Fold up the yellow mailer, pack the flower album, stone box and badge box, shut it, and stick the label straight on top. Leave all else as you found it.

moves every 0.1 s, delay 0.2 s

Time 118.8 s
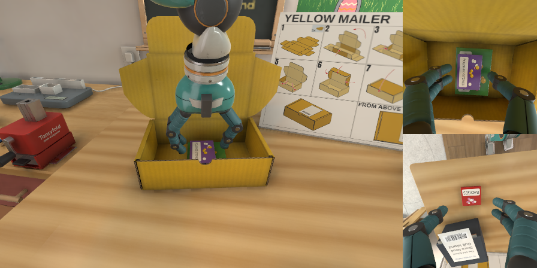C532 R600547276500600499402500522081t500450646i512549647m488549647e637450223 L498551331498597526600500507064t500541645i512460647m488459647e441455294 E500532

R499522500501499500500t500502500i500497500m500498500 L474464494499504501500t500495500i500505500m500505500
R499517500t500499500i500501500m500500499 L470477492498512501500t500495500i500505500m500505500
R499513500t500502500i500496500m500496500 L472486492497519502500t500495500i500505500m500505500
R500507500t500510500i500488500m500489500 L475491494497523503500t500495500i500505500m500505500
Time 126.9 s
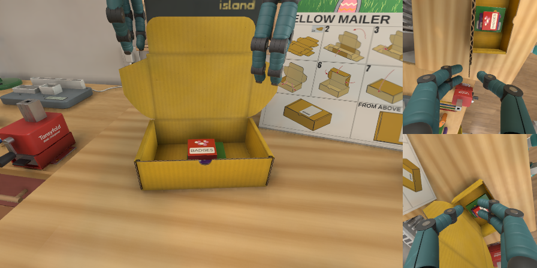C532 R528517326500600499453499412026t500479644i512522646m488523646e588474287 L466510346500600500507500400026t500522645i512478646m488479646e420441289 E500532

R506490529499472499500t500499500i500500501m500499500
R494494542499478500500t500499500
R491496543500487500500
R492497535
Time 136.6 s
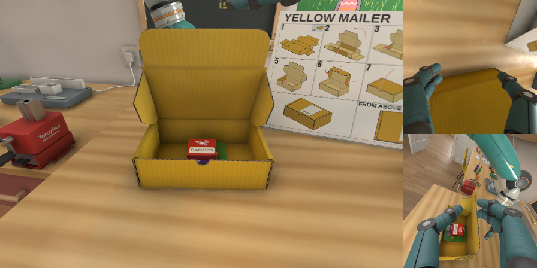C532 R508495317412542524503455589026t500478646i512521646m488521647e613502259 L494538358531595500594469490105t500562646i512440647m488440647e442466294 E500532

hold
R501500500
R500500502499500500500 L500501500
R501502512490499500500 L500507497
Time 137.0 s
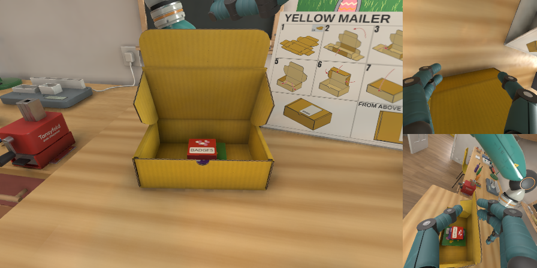C532 R505497317413542524503455589026t500478646i512521646m488521647e610503262 L494538358531595500594469490105t500562646i512440647m488440647e442466294 E500532

R502504523480499501500 L500513494500499500500
R502509520484499501500 L500517495
R501515511493500500500t500502500i500498500m500498500 L500518496
R500518505t500505498m500497499 L501519495
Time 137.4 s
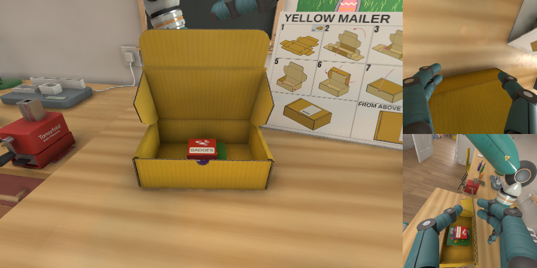C532 R506498323412545515502472596026t500478646i512521646m488521647e607502265 L494542357531595501595469490105t500562646i512440647m488440647e441467294 E500532

R500516504t500503500m500497500 L501517495
R500514504t500504500i500495500m500496500 L500515495
R500512503t500506498i500495498m500495498 L499514494
R500509502t500502500i500498500m500498500 L499510494
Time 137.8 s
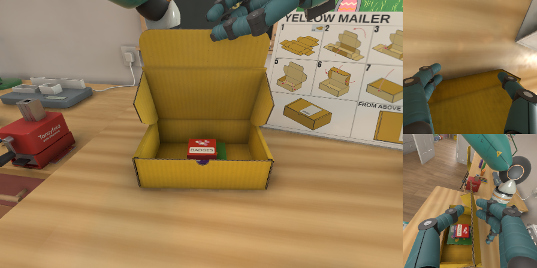C532 R506505326412545514502475597020t500481645i512519646m488518646e605504266 L494550355531595501595469490105t500562646i512440647m488440647e440471294 E500532

R500506502t500504500i500496500m500496500 L500507494e497497500
R500504501t500502501i500498501 L500504494
R500503501t500503501i500496501m500496501 L501502495
Rt500504500i500496500m500496500 L500501497
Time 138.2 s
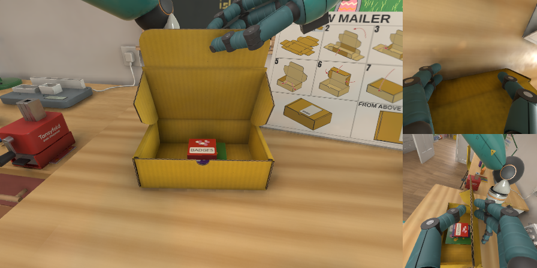C532 R506508327412545514502475597012t500485645i512515646m488514646e604506265 L494554353531595501595469490105t500562646i512440647m488440647e439472294 E500532

Rt500504500i500495500m500495500 L499500498
Rt500505500i500495500m500499500 L500500499
Rt500504500i500495500
Rt500504500i500495500
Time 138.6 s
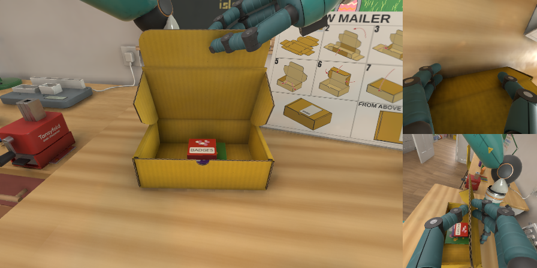C532 R506509327412545514502475597004t500490645i512510647m488511647e604506265 L494554351531595501595469490105t500562646i512440647m488440647e437471294 E500532

Rt500509495i500492496m500491496
Rt500520488i500484491m500482492
Rt500528480i500476485m500475487
R501500499502500500500i500477487
R501501495513500500500t500527482
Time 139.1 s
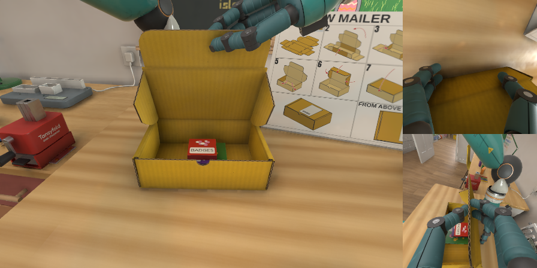C532 R506509327412545514502475597000t500493645i512507646m488509646e604506265 L494554351531595501595469490105t500562646i512440647m488440647e437471294 E500532

R500504490525500500500
R500505488531499500500i500476487
R499505489533499499500
R499505492533500499500
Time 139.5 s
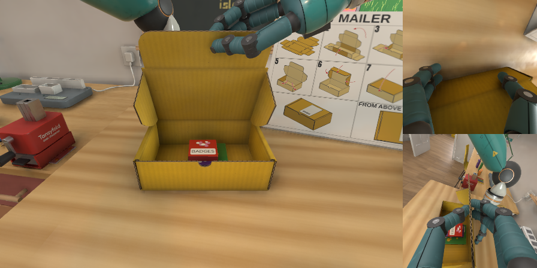C532 R506510325412542522502457590000t500494644i512508646m488508646e606509261 L494554351531595501595469490105t500562646i512440647m488440647e438471294 E500532

R499505493533500500500i500474486m500479489
R499507493533499500500
R499509492533500499500i500472484m500481490
R500510493531500499500
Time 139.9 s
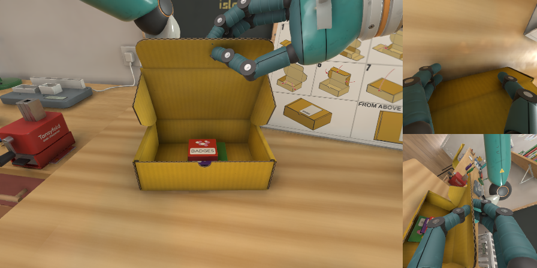C532 R506511322413528540502420560000t500494644i512510647m488506645e609517249 L494554351531595501595469490105t500562646i512440647m488440647e437471294 E500532

R499510494528500499500e507502486
R499511496525500499500e505500490
R500511498524501499500e490517482
R500511499524502499500e468540468
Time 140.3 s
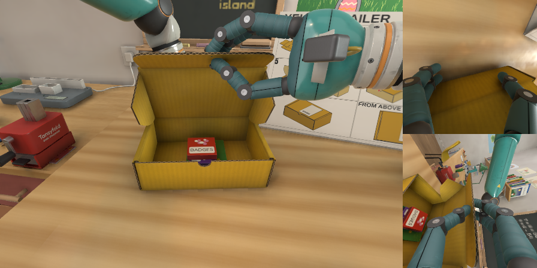C532 R506515319413509548501402519000t500494644i512510647m488506646e611522240 L494554351531595501595469490105t500562646i512440647m488440647e437471294 E500532

R500511499525503499500e448551459
R500512500527503498500t500526483i500470483m500482490e439546461
R500512502527502498500
R500512503526501498500
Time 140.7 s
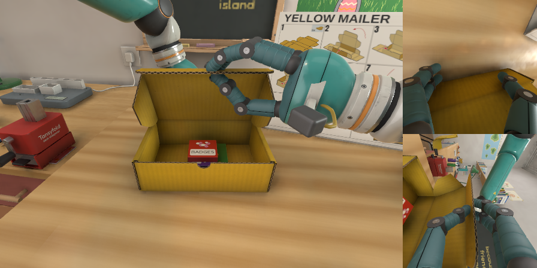C532 R506519318414492550501401485000t500494644i512511647m488506646e599536228 L494554351531595501595469490105t500562646i512440647m488440647e438471294 E500532

R500511504524501499500
R500510504520501499500
R500509504516501499500
R500507504512501499500
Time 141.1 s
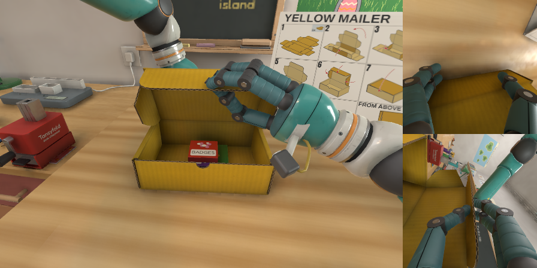C532 R506524318414475545500413451000t500494644i512510647m488506646e578546221 L494554351531595501595469490105t500562646i512440647m488440647e438471294 E500532

R500504503507500499500
R500502502
hold
hold
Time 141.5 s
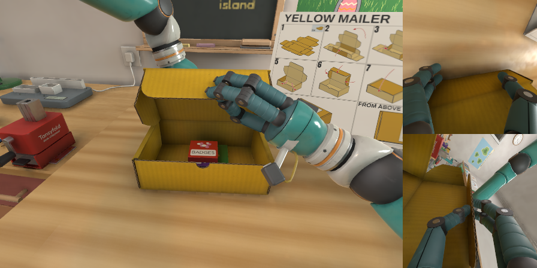C532 R506526320414467540499423436000t500494644i512510647m488506646e571547223 L494554351531595501595469490105t500562646i512440647m488440647e438471294 E500532

R500498498492501499500t500520488i500477488m500485493
R500494496484501500500t500507497i500492497m500495498
R500491493477501500500t500499500i500501500m500501500e533494493
R500490493472500500500e547487500
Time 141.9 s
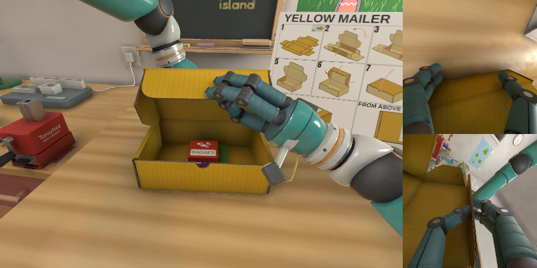C532 R506526319414470542499421439000t500494644i512509647m488507646e572547222 L494554351531595501595469490105t500562646i512440647m488440647e438471294 E500532

R500490493473500500500t500499500i500501500m500501500e553480510
R499490495477500501500t500498499i500501499m500502499e554472520 L500500499
R500491495478499501500t500497499i500502499m500502499 L501500498500501500500
R501489495479499502500t500487501i500511499m500513500
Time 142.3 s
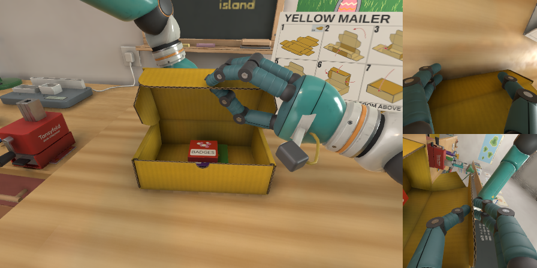C532 R506522317415487551498404472001t500492644i512512647m488509647e590541222 L494554351531595501595469490105t500562646i512440647m488440647e437471294 E500532

R501488494481499502500t500487501i500512499m500512500e523478516
R500488495482498501500i500509500m500509501e503496505 L500501499
R500489495479499501500t500494500i500504500m500505500 L501500499500501500500
R499490494474502501500t500496500m500503500 L501500499
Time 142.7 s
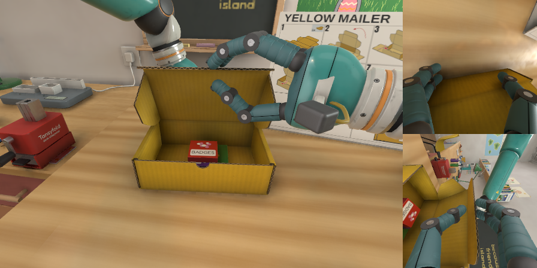C532 R506518315414501552500400502020t500482645i512520646m488518646e608528232 L494554351531595501594469490105t500562646i512440647m488440647e437471294 E500532

R499490493470505500500t500495501i500502500m500505500 L502500498500501500500
R500489493469508498500 L501500498
R500488496469510495500t500493500i500505500m500506500 L501500499500501500500
R500486502469509491500t500495500m500505500
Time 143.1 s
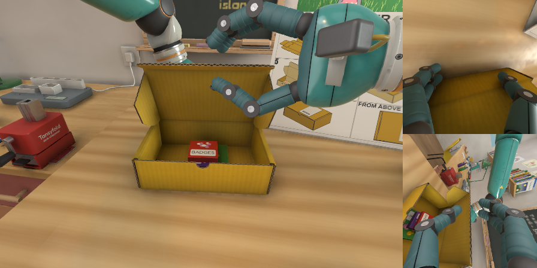C532 R506514313415519550501407537031t500476645i512525646m488524646e603531233 L495554350531595500594469488105t500562646i512440647m488440647e437471294 E500532

R500487508470507488500t500496500
R501490513470506487500i500502500
R501493515470506487500m500501500
R501495517471506487500t500499500i500501500
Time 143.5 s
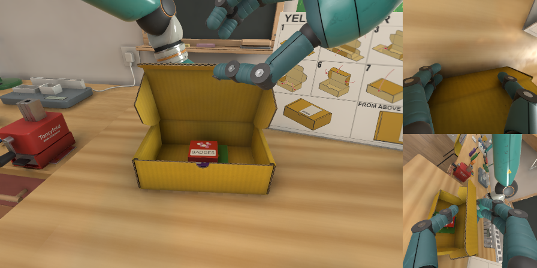C532 R506509313426550545499433574042t500470645i512529646m488529646e597525252 L495554350531595500594469487105t500562646i512440647m488440647e438471294 E500532

R501498518471506488500
R502503519471506488500
R504508519471505487500e482462530
R505512520471505487500e488456527
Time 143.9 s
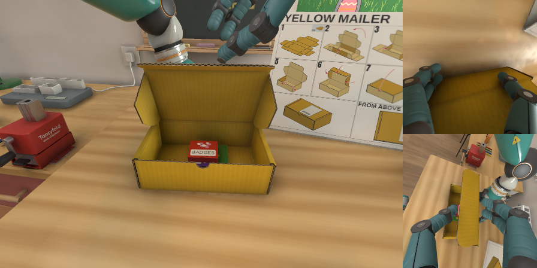C532 R507507319440577522497471596044t500469645i512530647m488530646e589509273 L495554350531595500594469488105t500562646i512440647m488440647e438471294 E500532

R506510518476506489500e488463521
R504506510487504494500e491482510
R501502503
hold
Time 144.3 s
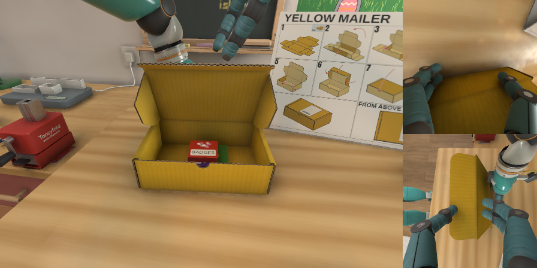C532 R509511326456589491503512599044t500469645i512530647m488530646e582492285 L495554350531595500594469488105t500562646i512440647m488440647e438471294 E500532

hold
hold
R499499503
R499499506
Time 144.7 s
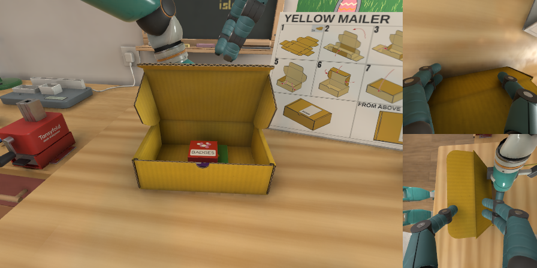C532 R509511327457590488505515599044t500469645i512530647m488530646e581491285 L495554350531595500594469487105t500562646i512440647m488440647e438471294 E500532

R497505504
R496511499
R497514497
R498514496
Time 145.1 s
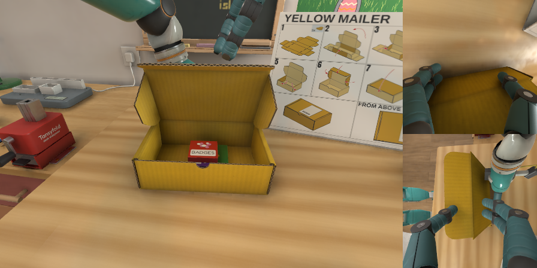C532 R509512328457590488505515599044t500469645i512530647m488530646e580491286 L495554350531595500594469487105t500562646i512440647m488440647e438471294 E500532

R498515494
R499516493501500500500t500501500i500499500m500499500
R499517493504500500500t500500501
R500517491508500500500t500502500i500497500m500497500
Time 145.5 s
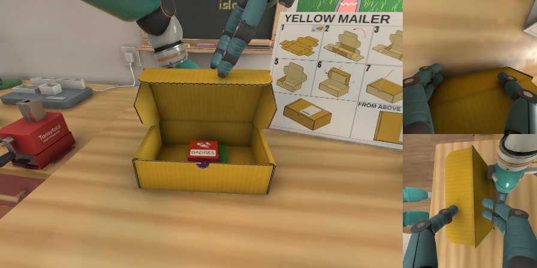C532 R508518327457590488505515599044t500469645i512530647m488530646e581495284 L495554350531595500594469488105t500562646i512440647m488440647e438471294 E500532

R500518488516500499500t500505499i500496499m500495499
R500520486524500498500
R500523484529500498500
R500522485531500499500m500496500
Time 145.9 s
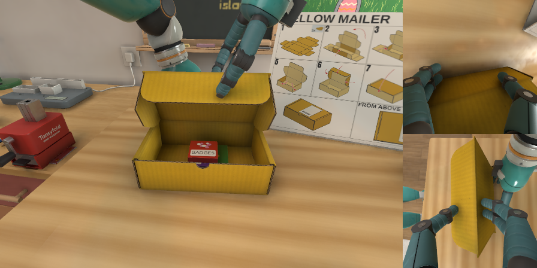C532 R507523324457590501505501600041t500471645i512528646m488531646e586500280 L495554350531595500594469488105t500562646i512440647m488440647e438471294 E500532

R500519488530500500500
R500518491527500500500m500498500
R500516493522500499500
R500514493516500499500
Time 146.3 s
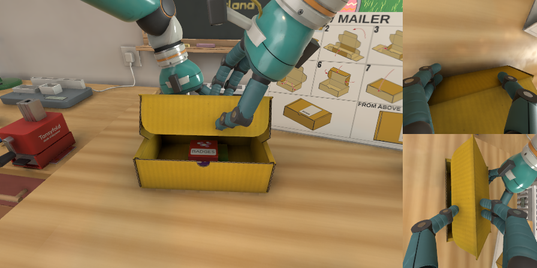C532 R507532318460583539504459591039t500471645i512526646m488528646e595510268 L495554350531595500594469488105t500562646i512440647m488440647e438471294 E500532

R500512494m500498500 Lt500500499
R500512495t500503500i500498500m500496500
R500511495497500500500m500495500
R500509496495500500500
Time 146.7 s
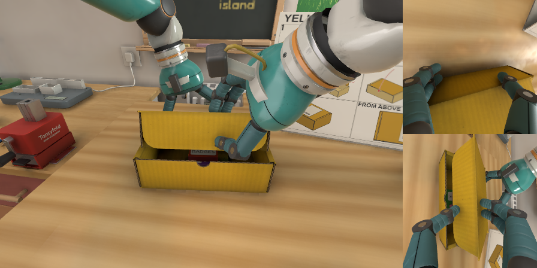C532 R507537316461572557504439579037t500473644i512526646m488528646e598518260 L495554350531595500594469488104t500561646i512440647m488440647e438471294 E500532

R500506498496501500500m500494499 Lt500501500
Ri500499500
Rm500492499
R500504500499500500500i500498500
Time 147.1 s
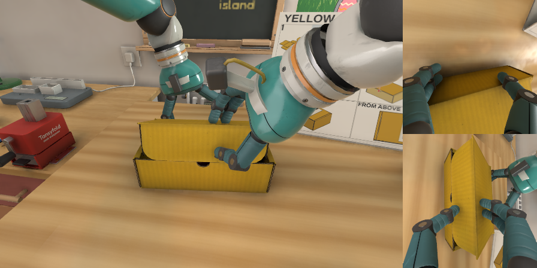C532 R507540314461574555504442581038t500472645i512526646m488530647e598519259 L495554350531595500594469488104t500561645i512440647m488440647e438471294 E500532

hold
R500503501497500500500t500502500i500498500m500494500 Lt500501500
R501499507489500500500t500501500i500499500m500498500e498488515
R501494512481500500500t500500499i500500499m500499500
R501495514484500500500t500501500i500501500
R501496513491500500500i500501500
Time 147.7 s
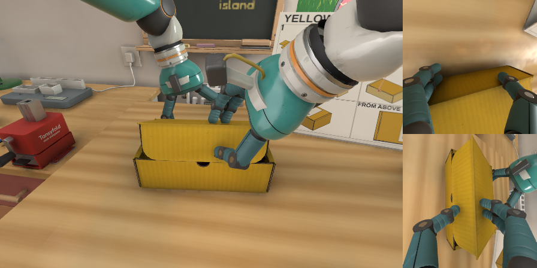C532 R507540314460577550504447585038t500472645i512526646m488530646e598517261 L495554350531595500594469488105t500562645i512440647m488440647e438471294 E500532

R501501509t500501500i500501501 L500500499m500500499
R501503505t500506499i500497500m500496500
R500506501501501500500
R500507498502501500500
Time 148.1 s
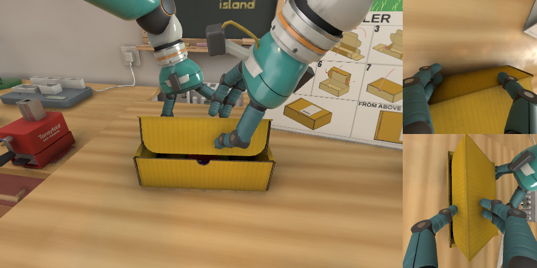C532 R507538318460584537504462592042t500469646i512526646m488530646e596512267 L495554350531595500594469488104t500561645i512440647m488440647e438471294 E500532

R500508497502500500500
R500507497m500495499
R500505498
Rm500493499 Lm500499500
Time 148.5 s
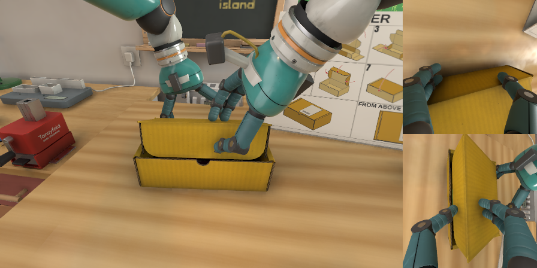C532 R507540317460583539504459591041t500469646i512524646m488531647e596513266 L495554350531595500594469488104t500561645i512440647m488440646e438471294 E500532

hold
hold
R498502498494505492500 Lt500502500
R496501496489509484500t500504499m500494499 Lm500500501
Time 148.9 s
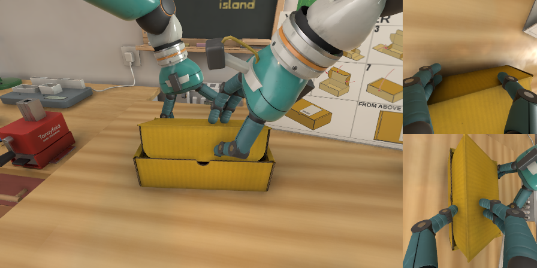C532 R507540316460583540504459591042t500469646i512524646m488532647e596514265 L495554350531595500594469488105t500561645i512440647m488439646e438471294 E500532

R496500493488506488500t500501500i500499500m500498500
R498502490488502495500t500498500i500501500m500501500
R501505490490501499500t500496500m500502500 Lt500499500
R501506492493500500500t500498500i500499500m500499500
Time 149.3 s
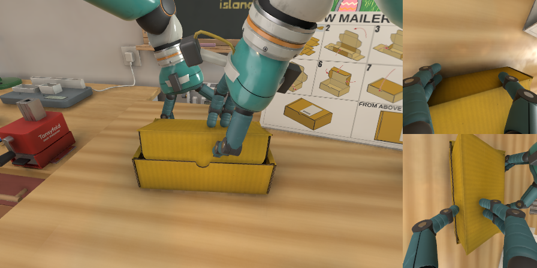C532 R506540314476592530506470595040t500471645i512525646m488532647e588511272 L495554350531595500594469488106t500563646i512440647m488439647e438471294 E500532

R500509495495500500500t500498500i500501500m500501500
R500511496496500500500t500498500i500501500
R500511496
R500510498
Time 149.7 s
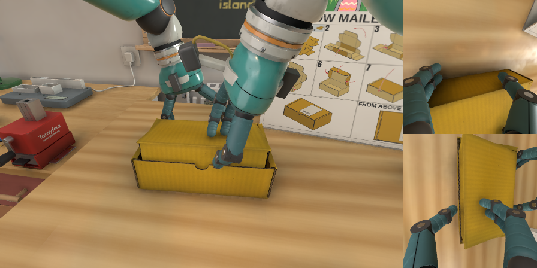C532 R506543311476594522506479597046t500468645i512526646m488537647e587511273 L495554350531595500594469488105t500562645i512440647m488439647e437471294 E500532

R500509499m500496500
R500508499
Rm500495500
hold
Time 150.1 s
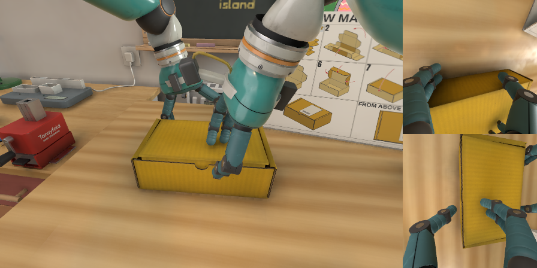C532 R506546310476595522506479598049t500467645i512527646m488538647e587513271 L495554350531595500594469488105t500562645i512440647m488439647e437471294 E500532

Rm500494500
Rm500493500
hold
Rm500492500
R501500499t500504500i500496500m500493499 L500498500t500496500i500504500m500503500
R503489500503502495500t500512500m500487499 L500489503t500488500i500511500m500510500
R507477501508505490500i500496500m500487499 L501477506i500511500m500510500
R516473503516508488500t500505500i500496500m500488500 L501466509501499501500t500491500i500511500m500510500
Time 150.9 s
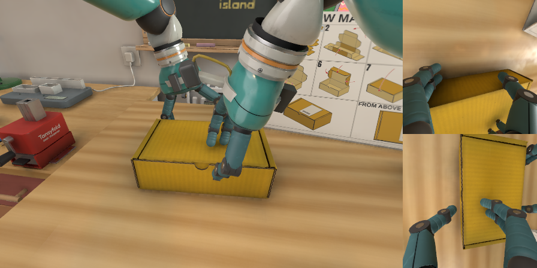C532 R506546310476595522506479598047t500467645i512526646m488536647e587513271 L495554350531595500594469488104t500561645i512440647m488440647e437470294 E500532

R527480503523509487500t500503500m500496500 L500460509502499501500t500495500i500511500m500510500
R535490504528508489500m500496500 L495459503503498501500t500496500i500512500m500511500
R538497504530507491500t500504499m500499500e527496488 L489462496504496501500t500495500i500512500m500511500
R541502501530507492500t500510497i500493498m500494498e530498483 L479470486504496501500t500493500i500512500m500511500
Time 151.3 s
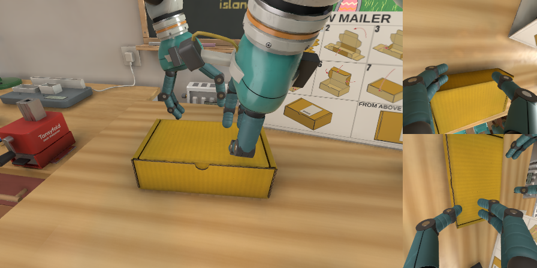C532 R513537311495590544510457590028t500477645i512521646m488522646e587508275 L495540353531595502595470488079t500549646i512454647m488452647e437463294 E500532

R542503498530507492500t500502500i500499500m500499500e531501479 L473477477504496501500t500492500i500512500m500512500
R545506492530505493500t500506498i500495499m500495499e534504472 L474484477503497501500t500491500i500512500m500512500
R548508487530503494500t500495502i500503501m500501501e538503465 L480487482503498501500t500488500i500513500m500513500
R549511482528501495500m500501501e538501461 L490494490501499500500t500488500i500513500m500513500
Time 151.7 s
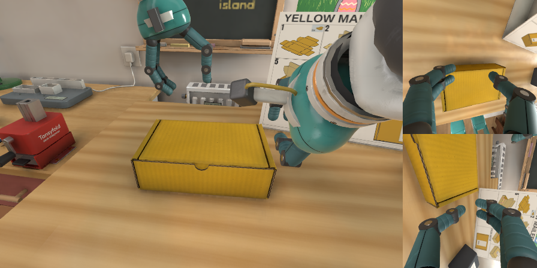C532 R531537313512561578510421561017t500484644i512517645m488519645e599508268 L487527348529595509596472492059t500542646i512468647m488465647e423448291 E500532

R548509478526500496500i500503501e536497461 Lt500488500i500506500m500513500
R546508474520499497500e534491462 L500501500t500488500i500506500m500507500
R544504472514498498500e532485465 Lt500487500m500505500
R543501469508498499500e531477467 Lt500496499i500506499m500505499
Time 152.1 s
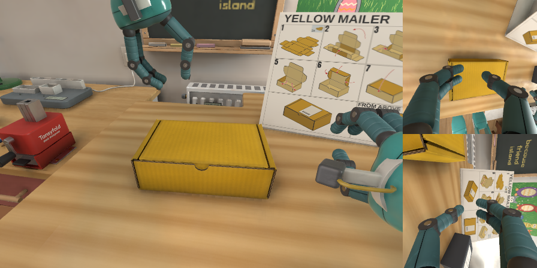C532 R553540306517524596503403523023t500480645i512520646m488519646e615508252 L482523343529595513596472493031t500529646i512482647m488480647e416442288 E500532

R542500466504498500500e529471468 Lt500488495i500512496m500512496
R541497467502497500500e526466469 Lt500497499i500502499m500503499
R542498468501497500500e524462470 Lt500489497i500506498m500506497
R543495471500497500500e520457473 Lt500502503i500494502m500494502
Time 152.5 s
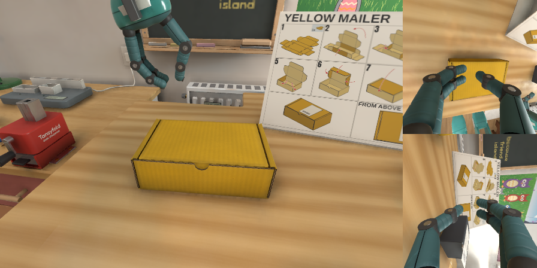C532 R571541292514510599501400510023t500479646i512520646m488520646e629498237 L482523343529595512596472493013t500518644i512488646m488488646e416442288 E500532

R545491475499497500500 Lt500503502
R547490477497498500500 Lm500494502
R547487480496498500500
R540488484497498500500
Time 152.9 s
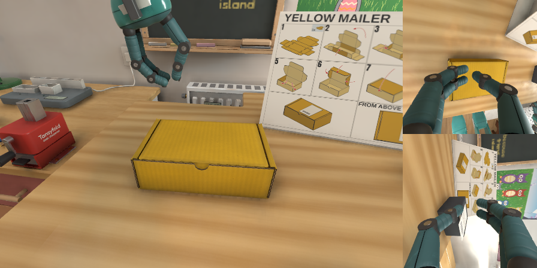C532 R590538279508510599500400510023t500479646i512520646m488520646e638479224 L482523343529595512596472493009t500514645i512488646m488488646e416442288 E500532

R531491487498498500500
R516496493
R506499498499500500500
hold
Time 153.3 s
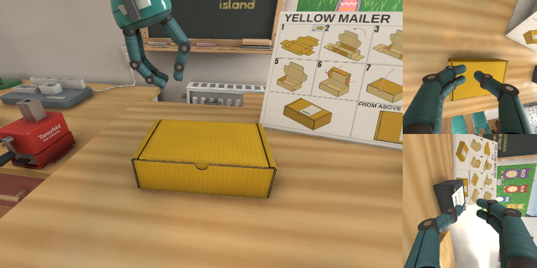C532 R607533271505514599500401514023t500479646i512520646m488520646e639458216 L482523343529595512596472493014t500516645i512485647m488485647e416442288 E500532

hold
R505512507504499500500
R510524513507497500500
R513529515507496500500
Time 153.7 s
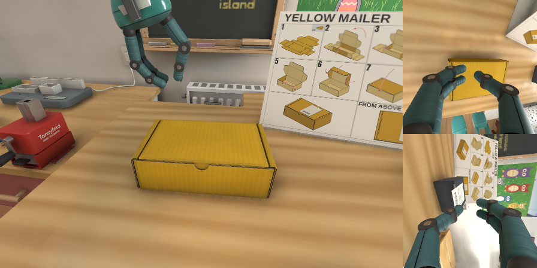C532 R609533271505515599500401515023t500479646i512520646m488520646e639457216 L482523343529595512596472493014t500516645i512485647m488485647e416442288 E500532

R513526513506497499500
R507516508504499500500
R502506503
hold
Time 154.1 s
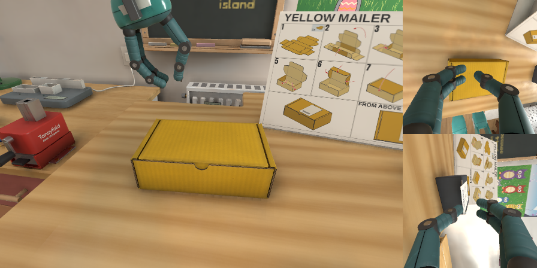C532 R614543276500505600499400505023t500479646i512520646m488520646e639470219 L482523343528595512596472493014t500516645i512485647m488485647e416442288 E500532

hold
hold
hold
R499503506501500499500e499504506
R499506512502500499500t500501500
